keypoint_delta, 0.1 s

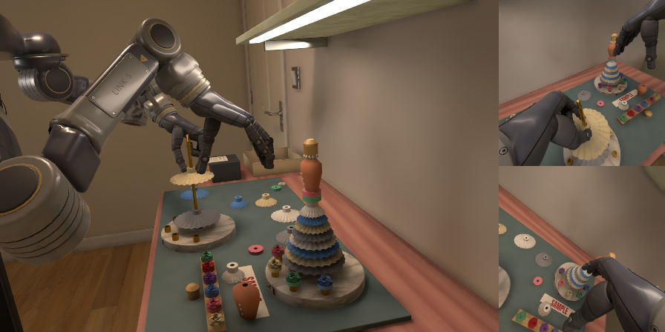R -40 165 611, 0 100 0, 98 0 19, 96, tips 15 -12 123, 21 106 124, 4 106 125, -13 107 122, -28 104 102. L -154 216 806, 2 89 -45, -100 1 -2, 8, tips 16 -30 125, 15 -62 125, 7 -44 66, -10 -42 59, -22 -41 54. Base. Camera 1245, -2 27 96, 100 7 0

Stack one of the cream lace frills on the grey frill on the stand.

R500500500500501500500500500 L500543500509500501492500500t500494498i501506499m500500501r500500500l500500500
